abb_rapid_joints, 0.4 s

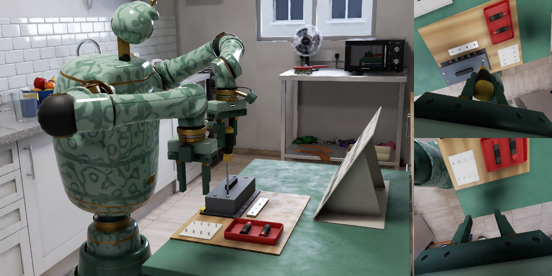R joints 120 72 -106 120 -118 108 -71, 417 -338 177, 0 1 -100, 99 -11 0, 50. L joints 125 -2 -104 86 -90 91 18, 436 -81 228, 0 -4 -100, -60 -80 3, 29. Torso joints 276. Base. Camera 768 -1375 568, -28 93 -24, 96 28 -3
T_ROB_R: MoveAbsJ [119.7,72.5,-106.5,120.5,-118.0,107.6,-71.0], vmax, fine, tool0;
T_ROB_R: g_MoveTo 49.9;
T_ROB_L: MoveAbsJ [125.3,-1.6,-104.2,85.9,-89.8,90.7,18.0], vmax, fine, tool0;
T_ROB_L: g_MoveTo 29.0;
Set_torso [276.3];
Set_base [0.0,0.0,0.0];

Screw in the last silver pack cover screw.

T_ROB_L: MoveAbsJ [125.9,-2.7,-104.7,85.2,-89.8,91.5,72.5], vmax, fine, tool0;
T_ROB_L: g_MoveTo 0.0;
Set_base [0.1,-0.1,0.0];
